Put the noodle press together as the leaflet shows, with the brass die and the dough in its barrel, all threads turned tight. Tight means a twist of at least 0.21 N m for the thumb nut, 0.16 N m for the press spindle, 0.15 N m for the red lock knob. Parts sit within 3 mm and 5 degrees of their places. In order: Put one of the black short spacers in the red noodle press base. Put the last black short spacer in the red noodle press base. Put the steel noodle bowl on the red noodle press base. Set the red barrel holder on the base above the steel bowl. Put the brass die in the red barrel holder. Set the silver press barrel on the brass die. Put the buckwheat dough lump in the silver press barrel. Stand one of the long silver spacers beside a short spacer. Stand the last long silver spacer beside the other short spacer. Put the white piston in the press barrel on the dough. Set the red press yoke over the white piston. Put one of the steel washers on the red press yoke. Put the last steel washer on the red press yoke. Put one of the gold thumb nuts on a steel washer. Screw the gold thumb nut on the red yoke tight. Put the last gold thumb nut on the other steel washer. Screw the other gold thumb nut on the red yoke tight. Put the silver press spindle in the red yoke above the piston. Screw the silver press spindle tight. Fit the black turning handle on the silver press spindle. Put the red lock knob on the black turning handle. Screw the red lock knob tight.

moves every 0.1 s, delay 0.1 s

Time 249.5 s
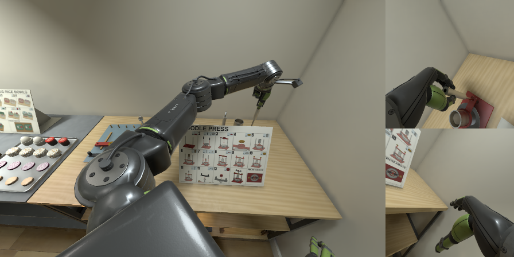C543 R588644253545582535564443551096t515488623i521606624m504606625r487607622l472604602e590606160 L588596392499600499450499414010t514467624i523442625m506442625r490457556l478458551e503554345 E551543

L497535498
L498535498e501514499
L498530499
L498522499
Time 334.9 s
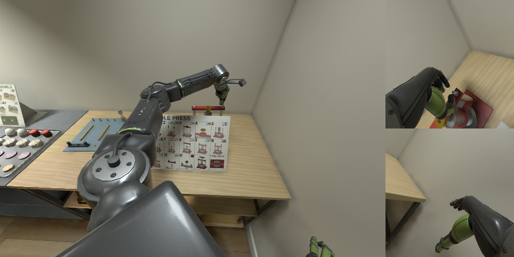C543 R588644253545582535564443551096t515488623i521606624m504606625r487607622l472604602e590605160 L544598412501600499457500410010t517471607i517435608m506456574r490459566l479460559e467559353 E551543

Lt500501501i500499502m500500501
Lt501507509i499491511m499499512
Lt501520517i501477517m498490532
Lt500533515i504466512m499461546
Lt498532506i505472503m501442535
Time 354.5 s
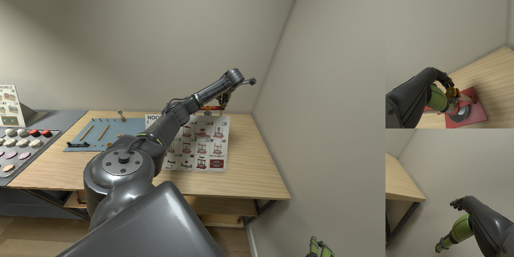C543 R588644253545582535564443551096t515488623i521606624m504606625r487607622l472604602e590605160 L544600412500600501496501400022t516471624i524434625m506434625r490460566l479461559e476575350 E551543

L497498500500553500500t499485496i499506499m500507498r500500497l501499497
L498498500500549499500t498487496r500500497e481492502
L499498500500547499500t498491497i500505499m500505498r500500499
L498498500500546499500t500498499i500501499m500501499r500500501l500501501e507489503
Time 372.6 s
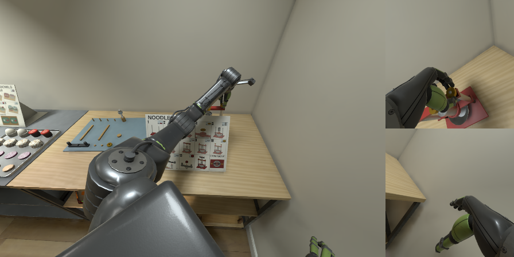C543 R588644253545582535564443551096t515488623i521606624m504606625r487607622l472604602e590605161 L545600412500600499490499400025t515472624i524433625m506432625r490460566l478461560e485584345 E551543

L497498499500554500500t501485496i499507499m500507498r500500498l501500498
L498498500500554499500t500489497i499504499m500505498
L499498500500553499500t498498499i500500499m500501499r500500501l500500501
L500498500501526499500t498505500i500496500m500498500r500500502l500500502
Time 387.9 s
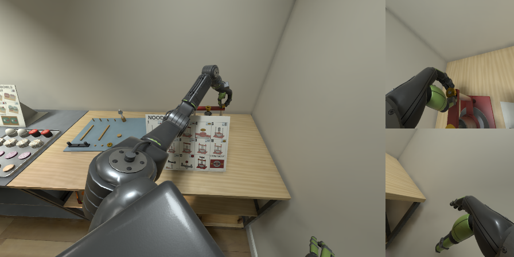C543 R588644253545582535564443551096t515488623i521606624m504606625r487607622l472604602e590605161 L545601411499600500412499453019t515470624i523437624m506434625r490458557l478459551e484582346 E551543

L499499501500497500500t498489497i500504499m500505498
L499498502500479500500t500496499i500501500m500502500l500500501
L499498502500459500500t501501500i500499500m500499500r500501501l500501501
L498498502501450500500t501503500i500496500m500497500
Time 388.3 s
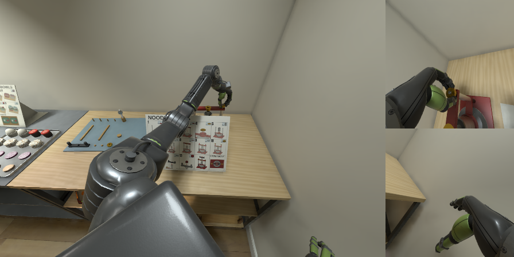C543 R588644253545582535564443551096t515488623i521606624m504606625r487607622l472604602e590605161 L545600412499600499424499435021t515471624i524437624m507434625r490458556l478458551e484586345 E551543

L499499501501448500500t500497500i500499501m500501500r500502510l501502508
L500499500500447500500t500489498i499504500m499505499r500501508l501502506
L501498499500455500500t501482496i499507499m499508498r500499502l501500502
L501498499500492501500t504480495i499507498m499507498r500500497l501499498
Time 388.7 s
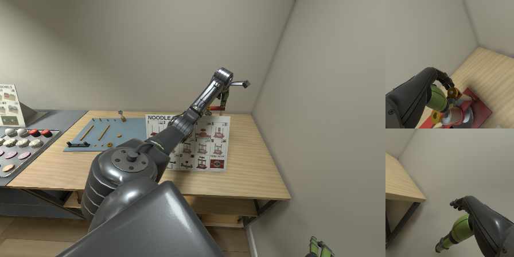C543 R588644253546582535564443551096t515488623i521606624m504606625r487607622l472604602e591605161 L545600412500600499491499400021t512472624i524436625m506436624r490460564l479461558e493586342 E551543

L501498500500533501500i499508498m500506498r500500497
L500498500500552500500t505483495m500505498r500500497l500500498
L499498500500556499500t503487497i499505499m500503499
L500498500500556499500t500496499i500502499m500501500r500500501l501500500
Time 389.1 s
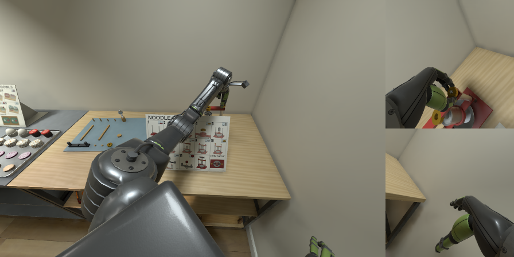C543 R588644253545582535564443551096t515488623i521606624m504606625r487607622l472604602e591605160 L545600412498600499439498421020t515471625i524435626m506438624r490459560l479460554e485586344 E551543

L501498499501549499500t498501500i500499500m500499500l500500501
L500498499501511499500t498503500i500497500m500496500
L500498498500470499500t498504500i500496500m500495500l500500501
L500499497500451499500
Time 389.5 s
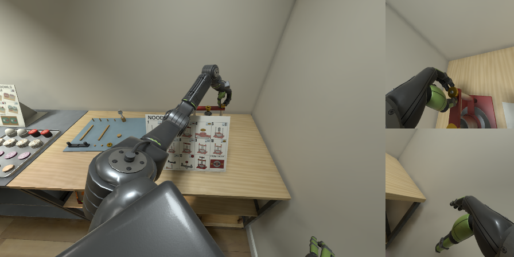C543 R588644253545582535564443551096t515488623i521606624m504606625r487607622l472604602e590605160 L544600412499600500420499440025t514474625i524433626m506435624r490459561l479460555e483585345 E551543

L501498497500446500500t502495500i500504500m501502501r500500505l500501504
L501498499500444500500t502491498i500504499m500501500r500500504
L501498499500449500500t502486497i499505499m500504499r500500501l500500501
L501498499501486500500t503481495i499506498m500506498r500500497l501500497
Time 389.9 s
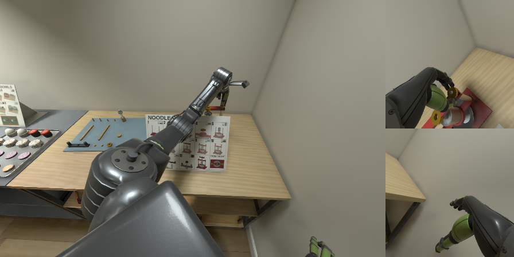C543 R588644253545582535564443551096t515488623i521606624m504606625r487607622l472604602e591605161 L545600412500600499488499401023t513473624i524435625m506435625r490460565l478461559e492586342 E551543

L501498500501529501500t504481495i499506498m500506498
L499498500500550500500t505482495i499507498r500500497l501499498
L499498500500555499500t503486496i499506499m500503499l500500498
L500498500500555499500t500495499i500503500m500501500r499500500l500501500
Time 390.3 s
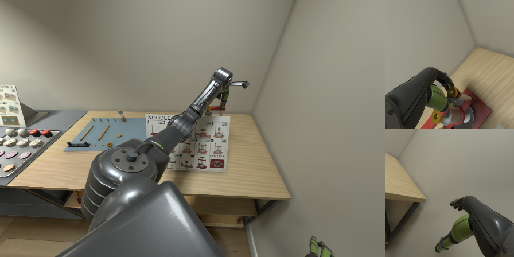C543 R588644253545582535564443551096t515488623i521606624m504606625r487607622l472604602e591605161 L545601412499600499450499413020t514470624i523435625m506437624r490460561l479460556e485586344 E551543

L500498500500552499500t498501500i500499500m500499500r500500502l500501501
L500498500501518499500t498503500i500498500m500497500
L500498499501476500500t498503500i500497500m500496500
L500498498500453500500i500498500
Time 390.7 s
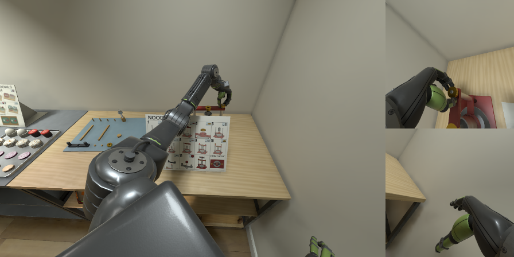C543 R588644253545582535564443551096t515488623i521606624m504606625r487607622l472604602e590605160 L545601412499600500418499443025t513474625i523433625m506435624r491460563l479461556e483584345 E551543

L500498497500446499500t503496500i500502500m500500501r500500503l500500503
L501498498500444500500t503494499i500501500m500500501
L502498499500445501500t503489497i500504499m500503499r499500500l500499501
L501498499501477501500t503484496i499506499m500505498r500500497l501499498
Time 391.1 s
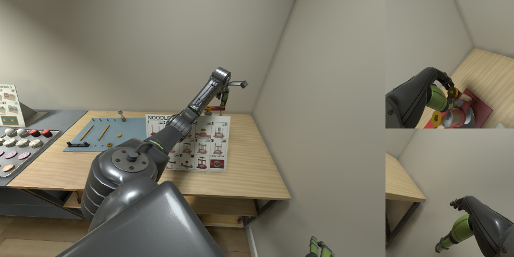C543 R588644253546582535564443551096t515488623i521606624m504606625r487607622l472604602e591605161 L545600412500600499484499401025t513473625i523433625m506433625r491460565l479461559e492586342 E551543

L501498499501522500500t504481495i499506499m500506498r500500497
L499498500500548500500i499506498r500500497l501500498
L498498501500554499500i500507498m500505499r500500497l500500498
L499497501500545499500t502483495l500500498
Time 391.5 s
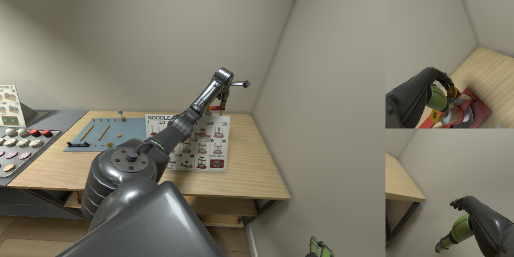C543 R588644253546582535564443551096t515488623i521606624m504606625r487607622l472604602e591605161 L545601412499600499445499417020t514471624i523434625m506436624r490460561l479460556e485586344 E551543

L500497500501530499500r500500497l500500498
L500497500501520499500t500483495l500499498
L500497500500516499500r500499497l500499498
L500497500500511499500
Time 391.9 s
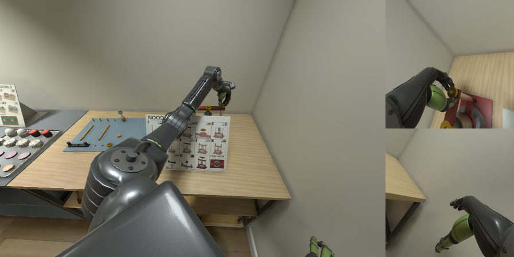C543 R588644253545582535564443551096t515488623i521606624m504606625r487607622l472604602e590605161 L545601412499600500421499439020t514471624i524435625m506436624r490460559l479460553e483583346 E551543

Ll500499498
Lr499499499
hold
Lt500485495m500503498
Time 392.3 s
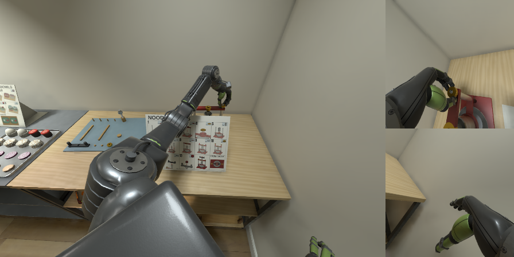C543 R588644253545582535564443551096t515488623i521606624m504606625r487607622l472604602e590605161 L545601412500600500417499445020t514471624i524435625m506436624r490458557l478459551e483583346 E551543

L500498500500487500500t500493498i499503499m500501499
L501498499500470500500t500501500i500499500m500499500r501500500
L501497499500460500500t501503500i500497500m500497500
L501498498500457500500t503499500i500499500m500498501r500501505l500502504
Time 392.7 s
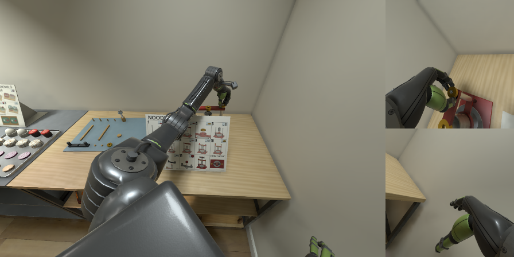C543 R588644253545582535564443551096t515488623i521606624m504606625r487607622l472604602e591605160 L545600412500600499450499414025t512474624i524433625m506434624r491458557l478459551e484586344 E551543

L502498498500457501500t503491498i499503500m500502500r499501509l501502508
L502498498500458501500t503483496i499507499m500506499r499500505l501501504
L501497498501486500500t503480494i499508498m500507497r500499498l500499499
L501498499501525500500t504481495m500506498r500500497l500500498
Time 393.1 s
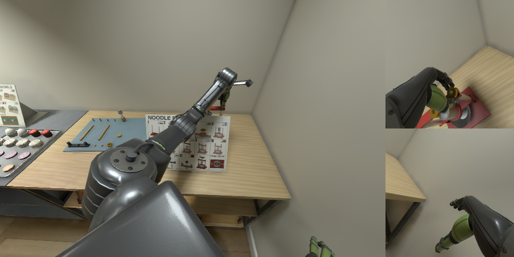C543 R588644253545582535564443551096t515488623i521606624m504606625r487607622l472604602e590605161 L545601412500600499481499402020t513471624i524435625m506436624r490459561l479460555e490587343 E551543

L500498499500548500500t505482495r500500497l500499498
L499497499500555500500t504484495i499506498l500500498
L500498500500555499500t501493498i499503499m500503499l500500499
L501498500500553499500t498501500i500501500m500500499r500500501l500500501
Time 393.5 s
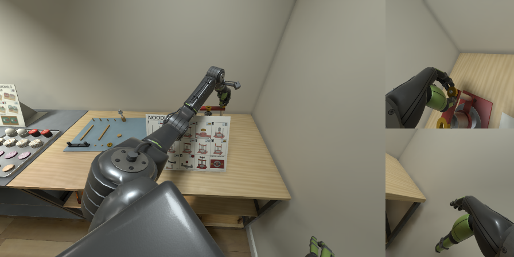C543 R588644253545582535564443551096t515488623i521606624m504606625r487607622l472604602e591605160 L545601412499600499422498438021t514471624i524434625m506436625r490459559l478460554e483584346 E551543

L501497498501525499500t498503500i500498500m500497500e508490503
L500497498501482500500t498503500i500497500m500496500
L499499498500454500500
L499498498500445500500t502498500i500500501m500499501r500500503l501501503e509519489
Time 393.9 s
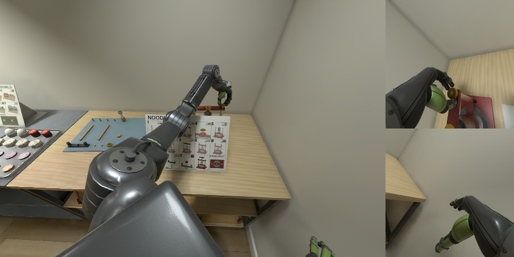C543 R588644253545582535564443551096t515488623i521606624m504606625r487607622l472604602e590605160 L545600412499600499428499431028t512475624i524432625m506432624r490459561l478460555e484585345 E551543

L500499498500444500500t503495500i500504500m500503501r500501505l501501505
L501499498501444501500
L501498499501473501500i500501500m500500499
L500498499501517501500t502491497i499503499m500502498r500500499l500500499
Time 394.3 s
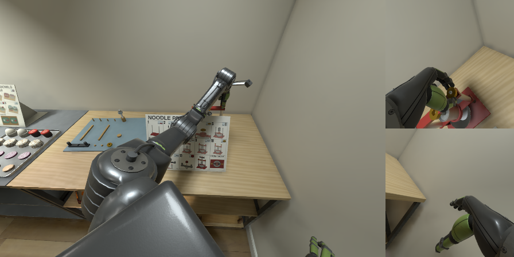C543 R588644253545582535564443551096t515488623i521606624m504606625r487607622l472604602e590605161 L545600412500600499486499401024t514473625i524435625m506433625r490460565l479461560e492588342 E551543

L498498499500545500500t502484495i499506498m500506497r500500497l500500497
L497498500500554500500t501485496r500500498l501500498
L497498501501555499500t499495499i500501500m500502500l501500500
L498497501501554499500t497502501i500498501m500499501r500500502l500500502
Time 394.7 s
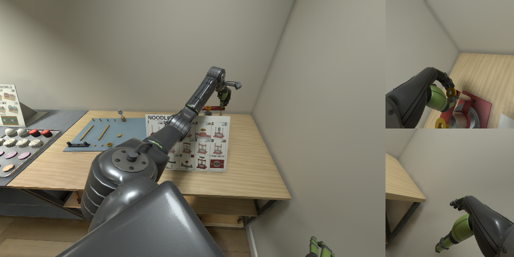C543 R588644253545582535564443551096t515488623i521606624m504606625r487607622l472604602e591605161 L545601412499600499417499445021t518471624i524436625m506434625r490460563l479461558e485585345 E551543

L499497501501529499500t497504500i500496500m500496500
L499498501500487499500t497504500i500496500
L499499499500458500500m500499500
L500499497500447500500
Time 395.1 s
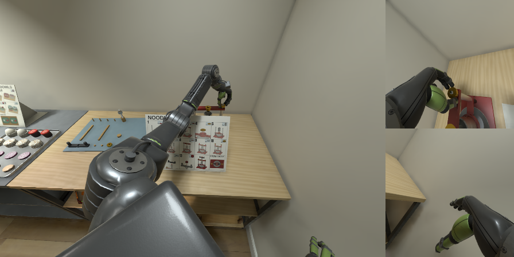C543 R588644253545582535564443551096t515488623i521606624m504606625r487607622l472604602e590605160 L545600412499600499433499426029t515475624i524432625m506431625r490460565l479461559e484585345 E551543

L501498497500445500500t500495500i500503501m500503501r500500501
L501498498500445501500m500504501
L501498499500465501500t500498500i500501500m500502500
L501498499501508501500t501495499i500501499
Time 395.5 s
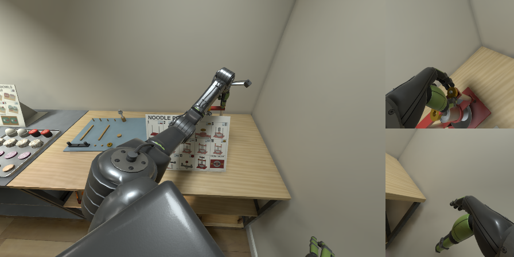C543 R588644253545582535564443551096t515488623i521606624m504606625r487607622l472604602e590605161 L545600412500600499485499401024t515473625i524434625m506433626r490460566l479461559e491587342 E551543

L499499499500542501500t501489497i499503499m500504498r500500497l500500498
L497499500500554500500t502483495i499506498m500506497l501500497
L497498501500549499500t500485495r500500497
L498498501501535499500t498484495i499506498m499508497r500500497l501499498
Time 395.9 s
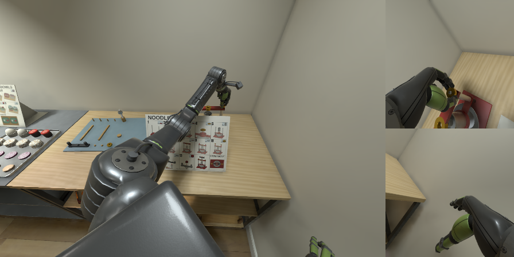C543 R588644253545582535564443551096t515488623i521606624m504606625r487607622l472604602e591605161 L545600412499600499428498430019t518470624i523436625m507435624r490460563l479461557e485585345 E551543

L499498501501523499500m499507498r500500497l500500498
L499497501500516499500t496485496r500500497l500500498
L499497501500512499500m500506498r500500497l500500498
hold
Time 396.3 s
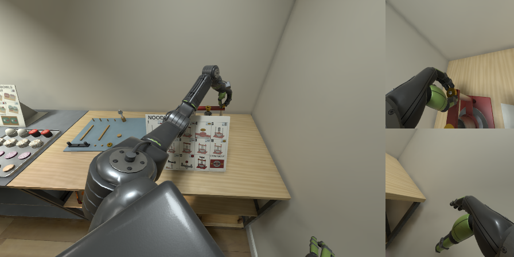C543 R588644253545582535564443551096t515488623i521606624m504606625r487607622l472604602e590605161 L545600412499600499412499452019t518471624i523437624m506435625r490460559l479460554e484582346 E551543

Lt496484495r500499498l500499498
hold
hold
L499499499500500500500t495484495i500505499r500499499l500499499
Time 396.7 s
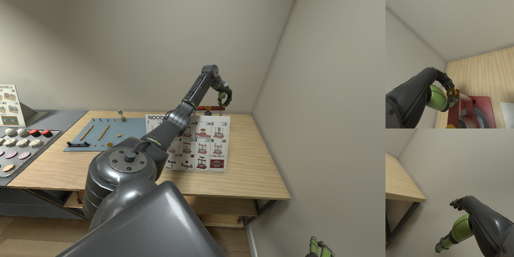C543 R588644253545582535564443551096t515488623i521606624m504606625r487607622l472604602e590605161 L545600412500600499412499453019t518470624i523437624m506435625r490459558l478459552e484582346 E551543

hold
hold
Lr499499499l500500499
L499499499
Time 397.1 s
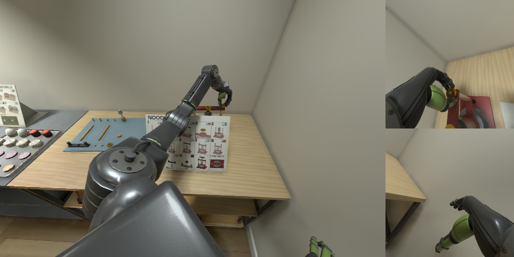C543 R588644253545582535564443551096t515488623i521606624m504606625r487607622l472604602e590605161 L545600411500600499412499453019t516470624i524437625m506434625r490458557l478458551e484582346 E551543

hold
hold
hold
L499498502501493500500t499489497i499504499m500506498r500499500
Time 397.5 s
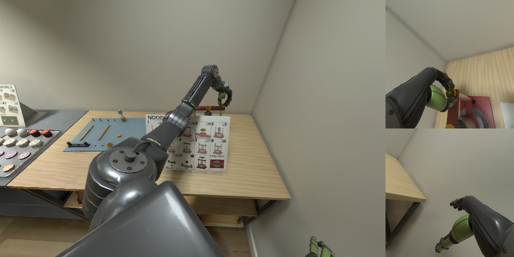C543 R588644253545582535564443551096t515488623i521606624m504606625r487607622l472604602e590605161 L545600411500600499412499453019t515470624i524437625m506434625r490458556l478458551e484583346 E551543

L499498503501484500500t500496499i500501499m500502499
L499498503500476500500t500501500i500499500m500499500r500501500
L498499502500469501500t500502500i500496500m500496500r500501500
L499500501500460501500t500503499i500495500m500495500
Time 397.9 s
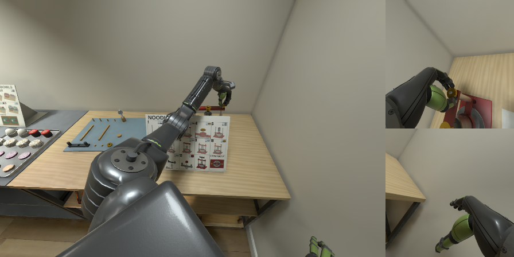C543 R588644253545582535564443551096t515488623i521606624m504606625r487607622l472604602e590605161 L545600412500600499433499426024t515473624i524435625m506433625r490458556l478458551e484586345 E551543

L499499500500453500500t500502500m500497500
L500499498500449500500t500502500
L501498498500452501500
L502498498501470501500
